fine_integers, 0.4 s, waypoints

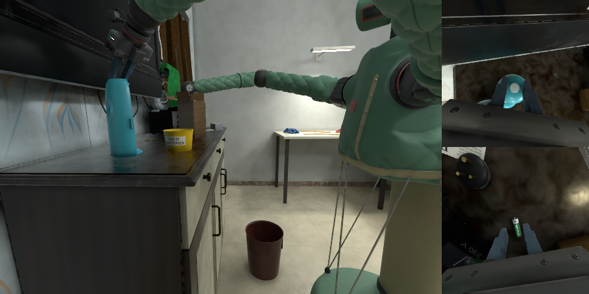R 907 -422 1012, 0 0 -100, -88 47 0, 30. L 964 190 1191, 63 -28 -73, -41 -91 0, 28. Base. Camera 598 786 1077, 9 -98 -17, -100 -9 -2
90681,-42205,101218,-16113,26954,16,3035,96356,19008,119128,27241,-5793,10882,2839,0,0,0

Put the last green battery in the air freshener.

90734,-42183,97481,-16115,26956,15,3035,96592,18939,117499,27401,-5810,10568,2852,-2,-3,0
